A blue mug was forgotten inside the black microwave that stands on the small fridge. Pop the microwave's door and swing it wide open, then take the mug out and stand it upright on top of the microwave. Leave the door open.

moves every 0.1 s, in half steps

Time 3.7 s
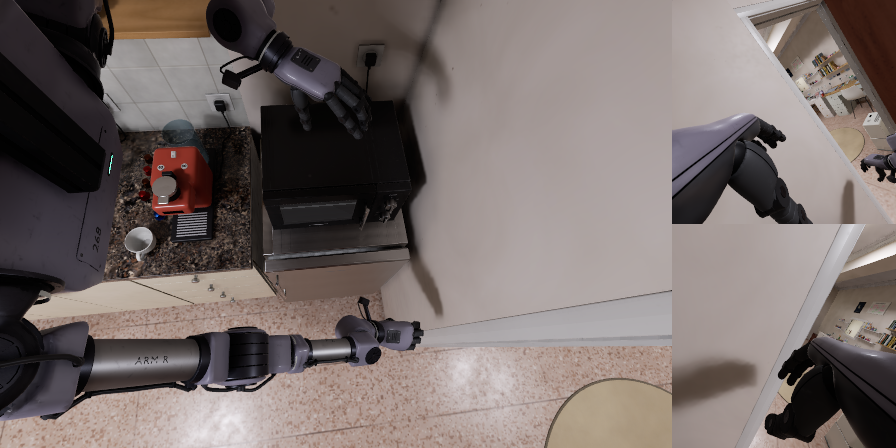C568 R566746267540589519591463480048t515516624i523578625m505578625r486578622l465579609e466658248 L506619348539590479419544539096t515512623i526395624m505394625r484394622l460398603e437529414

R491480446521500481500e447534470
R482478452521498484500e442534474
R475476454523496487500e440530470
R470474455521494491500e439526466
R464472457521492496500e439524466
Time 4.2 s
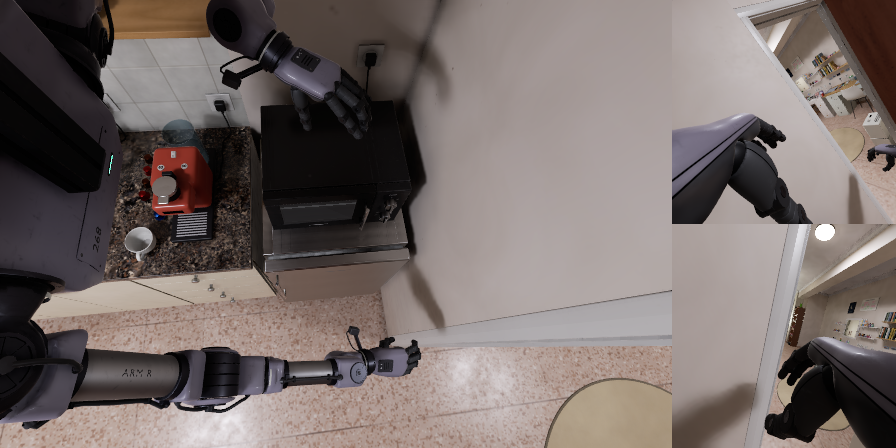C568 R562740255550578537586456475048t515516624i523578625m505578625r486578622l465579609e451665240 L506619348539590479419544539096t515512623i526395624m505394625r484394622l460398603e437529414

R460470462522490500500
R455470461519490504500
R451470463517492508500
R445468464516494513500
R444466465515496516500
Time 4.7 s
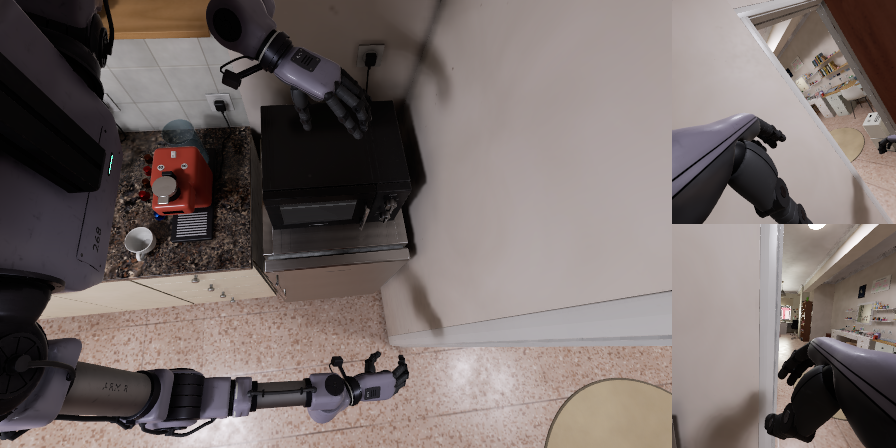C568 R550733246544573553590464476048t515516624i523578625m505578625r486578622l465579609e434669230 L506619348539590479419544539096t515512623i526395624m505394625r484394622l460398603e437529414

R446466469514498517500
R445462467512502521500
R446460469509506521500
R448458472506508520500
R451454473506512520500
